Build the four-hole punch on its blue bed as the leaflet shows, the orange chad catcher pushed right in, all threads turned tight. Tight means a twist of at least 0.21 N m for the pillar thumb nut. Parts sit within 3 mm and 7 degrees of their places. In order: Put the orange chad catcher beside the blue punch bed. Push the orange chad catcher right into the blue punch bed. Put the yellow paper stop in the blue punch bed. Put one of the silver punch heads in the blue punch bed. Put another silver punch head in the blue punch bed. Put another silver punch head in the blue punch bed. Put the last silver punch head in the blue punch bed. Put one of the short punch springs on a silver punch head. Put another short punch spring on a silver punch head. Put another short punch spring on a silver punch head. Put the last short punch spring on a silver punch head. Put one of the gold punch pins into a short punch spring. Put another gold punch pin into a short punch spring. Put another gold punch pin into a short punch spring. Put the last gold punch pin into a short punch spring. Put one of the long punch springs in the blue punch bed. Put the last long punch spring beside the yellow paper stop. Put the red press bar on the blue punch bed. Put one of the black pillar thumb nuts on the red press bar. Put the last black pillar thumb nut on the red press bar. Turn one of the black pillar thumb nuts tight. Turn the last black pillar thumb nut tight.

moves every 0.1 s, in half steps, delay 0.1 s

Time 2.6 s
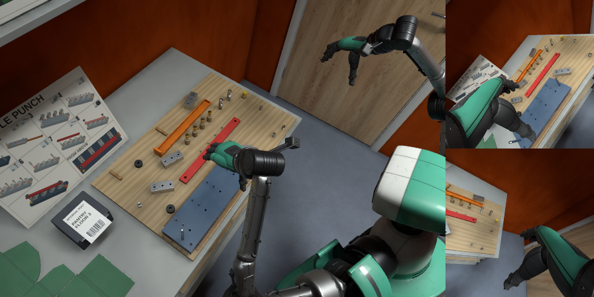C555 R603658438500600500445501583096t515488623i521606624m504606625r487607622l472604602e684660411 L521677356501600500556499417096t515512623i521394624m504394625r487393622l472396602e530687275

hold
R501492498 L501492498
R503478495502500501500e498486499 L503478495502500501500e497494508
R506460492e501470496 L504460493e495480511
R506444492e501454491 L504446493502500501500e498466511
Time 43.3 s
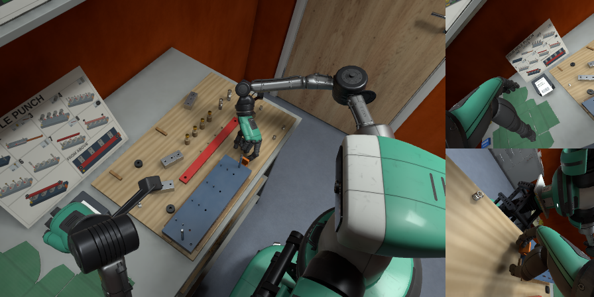C555 R539732407468590470567498426046t515516624i523577626m506578626r490540566l479539560e613666429 L453645300501600500583499444096t515512623i521394624m504394625r487393622l472396602e492662236

hold
hold
R494500494
R491498489
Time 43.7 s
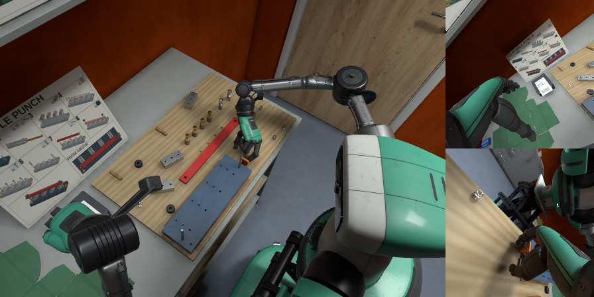C555 R538732407468589469567499426046t515516624i523577626m506578626r490540566l479539560e613666429 L454645300501600500583499445096t515512623i521394624m504394625r487393622l472396602e492662236

R488498485499500502500
R490498483
hold
hold
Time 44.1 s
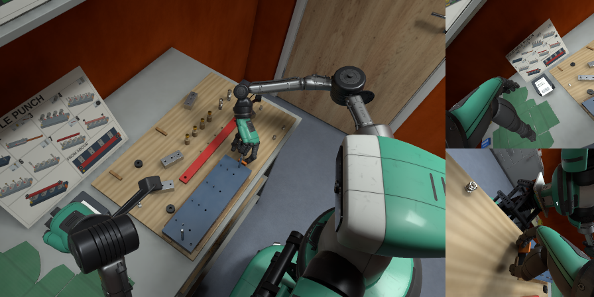C555 R536732404467589469567499426046t515516624i523577626m507577625r490540566l479539560e612666429 L454645300501600500583499445096t515512623i521394624m504394625r487393622l472396602e492662236

hold
hold
R498484499t500503500i500496499m500497500
R499468502500504500500t500505500i500494499m500495500
R502452518502518497500t500505500i500494500m500495500
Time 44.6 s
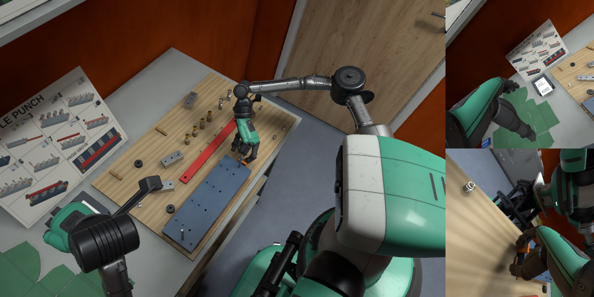C555 R536730404467589469567499426042t515517624i523575625m507575625r490540566l479539560e612666429 L454645300501600500583499445096t515512623i521394624m504394625r487393622l472396602e492662236

R505448539504536493500t500504500i500496500m500495500
R508460563507554490500t500504500i500496500m500495500
R509480576506566487500t500504500
R509492583506570484500t500502500i500499500m500499500e546496500
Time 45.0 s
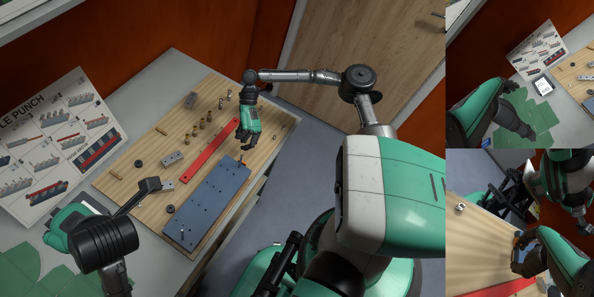C555 R537721416465592484538499408030t515524624i523568625m507568625r490540566l479539560e621664430 L454645300501600500583499444096t515512623i521394624m504394625r487393622l472396602e492662236

R507496587504572483500t500506499i500497500m499497499r500500498l500500499e540494498
R507496587503572485500t500501500i501500500m500499500r501500500l501500500e533492498
R508498585501572484500t500505499i500498499m500498499r500500499l500500499
R505494585498572484500t500499500i500501500m500502500r500500501l500500501
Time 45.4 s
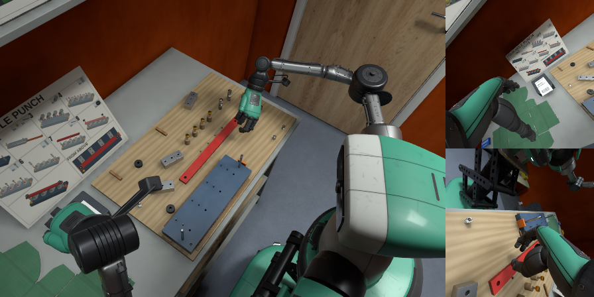C555 R539721434473596502489499401024t515527624i524567625m506566625r490540565l479539559e628663429 L454645300501600500583499445096t515512623i521394624m504394625r487393622l472396602e493662236

R507498587496572485500
R506496588496572485500
R506496588494572487500
R506494588492572487500e503494499
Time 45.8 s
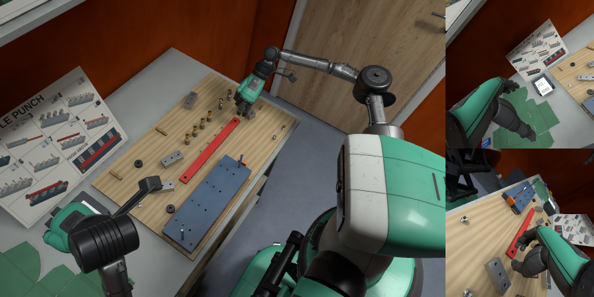C555 R541720452486599509442499419026t515526624i524567625m506568625r490540566l478539560e630664429 L453645300501600500583499445096t515512623i521394624m504394625r487393622l472396602e493662236

R506496588491572489500e494494501
R505496590489570491500e490494501
R506500588488570492500e487494501
R509512580487564494500
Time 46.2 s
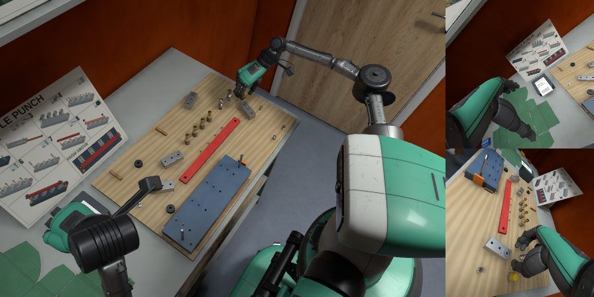C555 R543720468496600506413499451027t515526624i524567625m506568625r490540566l478539560e629663429 L453645300501600500583499445096t515512623i521394624m504394625r487393622l472396602e493662236

R506522567491554496500
R504532541494534498500e489520505
R501530517498514499500
R501522503
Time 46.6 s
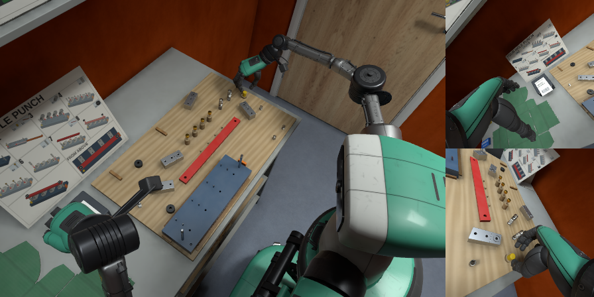C555 R544726479500600499402500482027t515526624i524567625m506568625r490540566l478539560e626665430 L453645300501600500583499445096t515512623i521394624m504394625r487393622l472396602e492662236

hold
hold
hold
hold
R502508501
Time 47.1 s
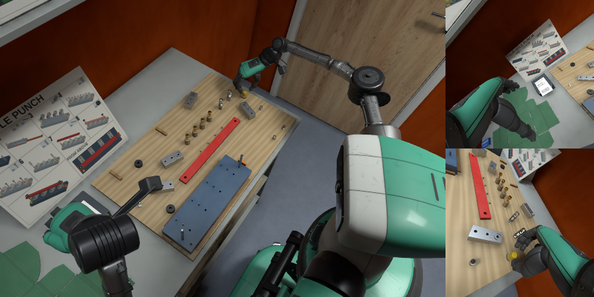C555 R544726479500600500402500482027t515526624i524567625m506568625r490540566l478539560e626665430 L454645300501600500583499444096t515512623i521394624m504394625r487393622l472396602e492662236

R502518501
R502524501
R500520500
R500512500
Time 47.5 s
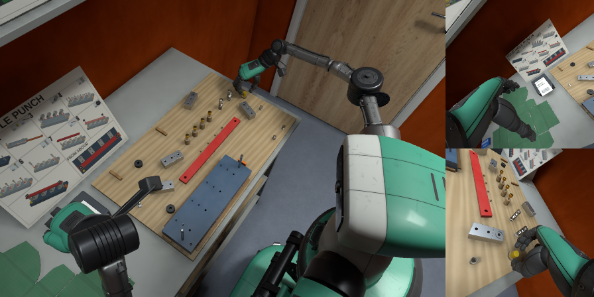C555 R544729479500600500402500481027t515526624i524567625m506568625r490540566l478539560e625666430 L454645300501600500583499445096t515512623i521394624m504394625r487393622l472396602e492662236

hold
R500500500
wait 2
Rt500504500i500496500m500496500
hold
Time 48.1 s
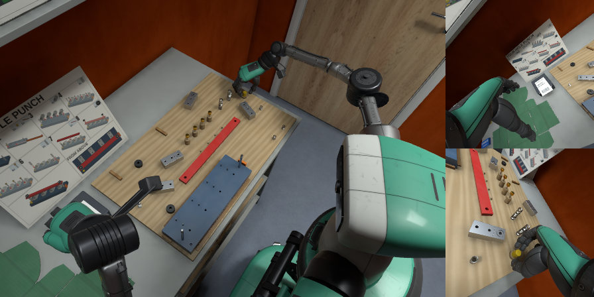C555 R544731479500600500402500481026t515526624i524567625m506568625r490540566l478539560e625667430 L454645300501600500583499445096t515512623i521394624m504394625r487393622l472396602e492662236

Ri500496500m500496500
Rt500503500i500496500m500496500
Ri500496500m500496500
Rt500503500i500495500m500496500
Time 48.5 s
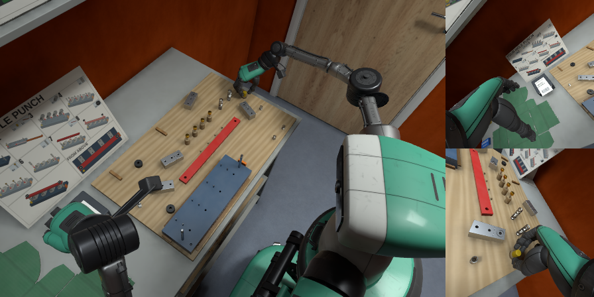C555 R544731479500600500402500481015t515531624i524561625m506562625r490540566l478539560e625667430 L454645300501600500583499445096t515512623i521394624m504394625r487393622l472396602e492662236

Rt500503500i500495500m500496500
Rt500503500i500495500m500496500
Rt500499500i500500499m500496500
Rt500501500i499498499m500500499
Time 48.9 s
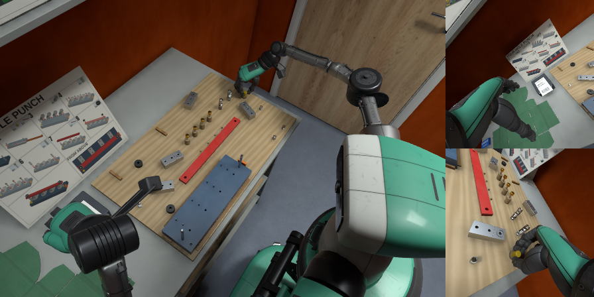C555 R544731479500600500402500481011t515532624i524558626m506558625r490540566l478539560e625667430 L453645300501600500583499445096t515512623i521394624m504394625r487393622l472396602e492662236

Rt500506498i499496499m500499499r500500499l500500498
Rr500500497l501500497
R500492500
R500478500t501504499m500498499r500500497l501500497
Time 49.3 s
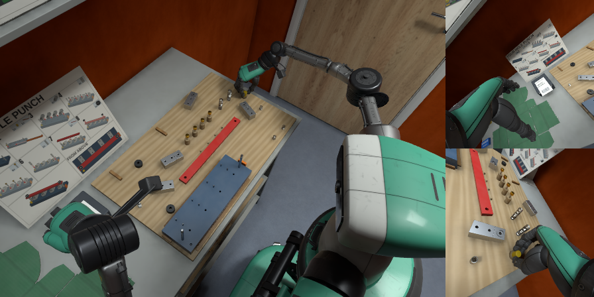C555 R544731479500600500402500481009t515534624i524558626m506558625r490540564l479539558e625667430 L454645300501600500583499445096t515512623i521394624m504394625r487393622l472396602e492662236

R498458492502498501500r500500497
R496442478500494500500l500500498
R486440449500484500500t501505499r500501498l500501498
R475456416500472500500e514480497
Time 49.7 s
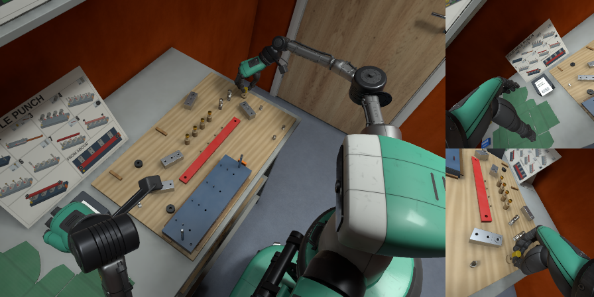C555 R543721475500600500403500477009t515533624i524557626m506558625r490540561l479540555e628664429 L454645300501600500583499445096t515512623i521394624m504394625r487393622l472396602e492662236

R466476386500462500500r500501498
R463486372498456499500l500501499
R464492367498454499500t501507498i499496498m500497499r500501498
R462492366497454501500i499495498l500501499e486490500
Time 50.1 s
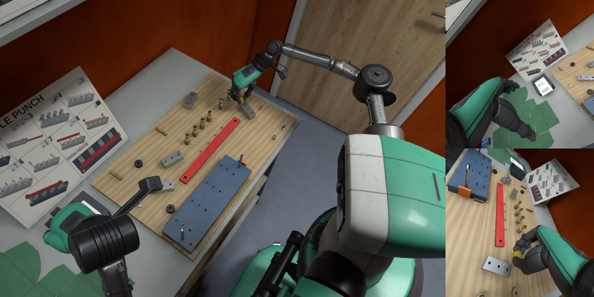C555 R536717454500600500411500454009t515533624i524557626m506558625r490541559l479541553e629662429 L454645300501600500583499445096t515512623i521394624m504394625r487393622l472396602e493662236

R460494365497454501500l500500499e474484499
R460492365500454500500r499501499l500500499 Le498506503
R460494365500456500500t502507498
R462492366498456499500
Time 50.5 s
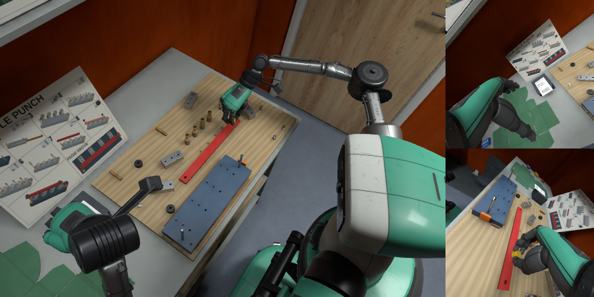C555 R528716427500600501431500428009t515534624i524557625m506558625r490542557l478541552e624660429 L454645300501600500583499445096t515512623i521394624m504394625r487393622l472396602e493662236

R461492368498456499500e434486494
R462492366498454499500e427484490
R460492365499454502500e419484484
R462492366499456502500e414486478
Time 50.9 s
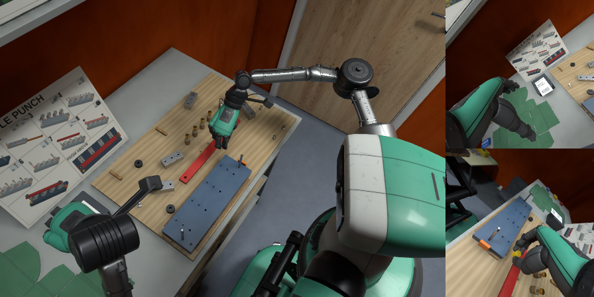C555 R519714397500600500460500408009t515534624i524557625m506558625r490542557l478541552e607657427 L454645300501600500583499445096t515512623i521394624m504394625r487393622l472396602e492662236

R461492368499456502500e405488470
R461492368498456499500e399494461
R462494366498456499500e397500453
R461490368499456502500e401498443
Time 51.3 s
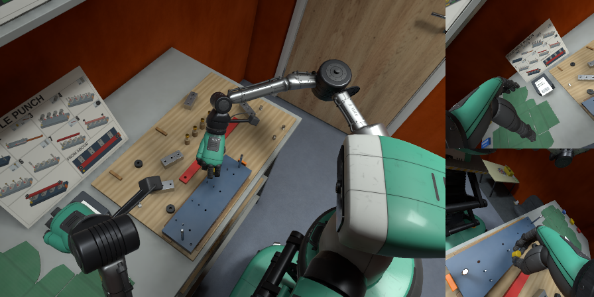C555 R511713370501600500490500401009t515534624i524557625m506558625r490542557l478541552e588655420 L454645300501600500583499445096t515512623i521394624m504394625r487393622l472396602e492662236

R462492366499456502500e400500430
R462494366500456500500e397506417
R461494368500456500500e401524407
R463498369500456500500
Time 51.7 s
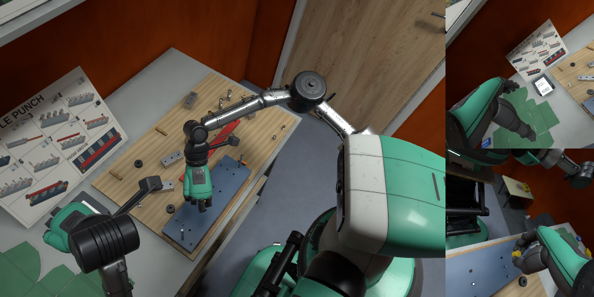C555 R503712344501600500521500402009t515534624i524557625m506558625r490542557l478541552e567657404 L454645300501600500583499445096t515512623i521394624m504394625r487393622l472396602e492662237

R467510384499460502500
R476542410499470502500e444552414
R485558447499482502500e466566446
R493552478e486554478
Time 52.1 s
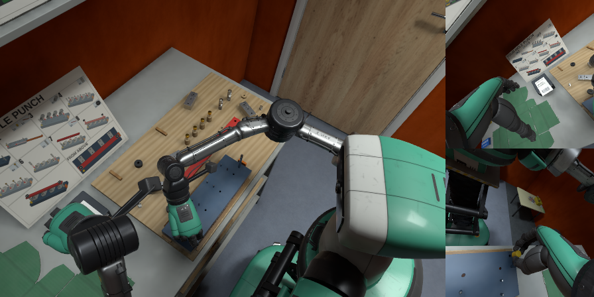C555 R497718325501600500542499409009t515534624i524557625m506558625r490542557l478541552e554667386 L453645299501600500583499445096t515512623i521394624m504394625r487393622l472396602e492662236

R498532496
R501514503
R502502501
hold
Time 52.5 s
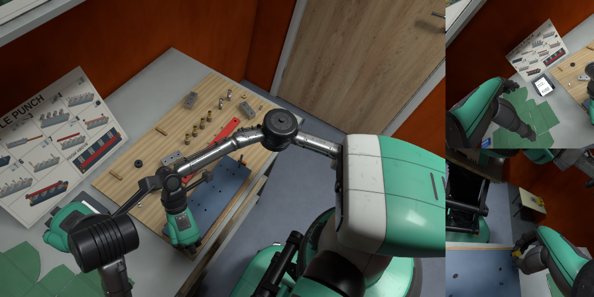C555 R497722325501600500543499410009t515534624i524557625m506558625r490542557l478541552e554670386 L453645300501600500583499444096t515512623i521394624m504394625r487393622l472396602e492662237

hold
R502504501497500501500
R503508499494498501500
R503510499
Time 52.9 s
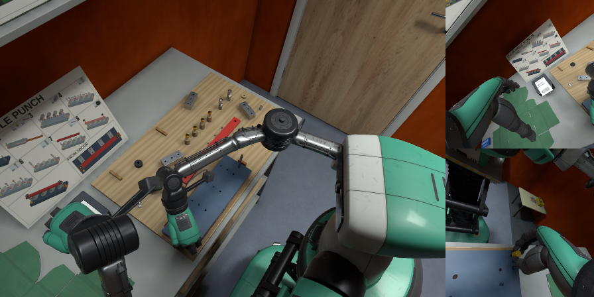C555 R497723324500600498543498410009t515534624i524557625m506558625r490542557l478541552e554671386 L453645300501600500583499445096t515512623i521394624m504394625r487393622l472396602e492662236

R501508498
R501510498
R501510498
R502510501
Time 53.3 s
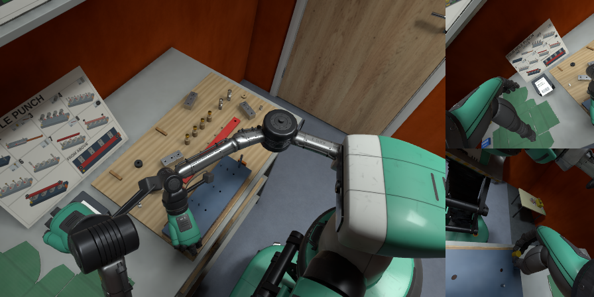C555 R497725324500600497544497410009t515534624i524557625m506558625r490542557l478541552e554672387 L453645300501600500583499445096t515512623i521394624m504394625r487393622l472396602e492662236

R500506500
R500504500
hold
hold
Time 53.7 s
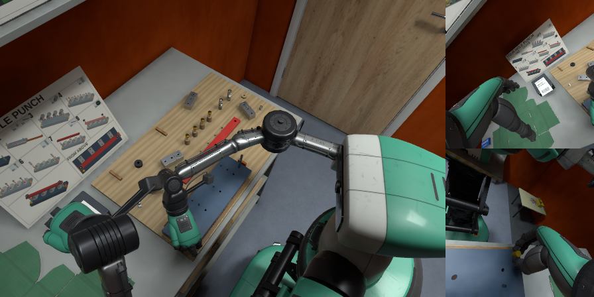C555 R497726324500600497544497410009t515534624i524557625m506558625r490542557l478541552e554673387 L454645300501600500583499445096t515512623i521394624m504394625r487393622l472396602e492662236

Rt501505499i499497499
Rt500502500i500499500m500499500
Rt500499500i500501500m500501500
Rt500499500i500501500m500501500
Rt500498500i500502500m500502500
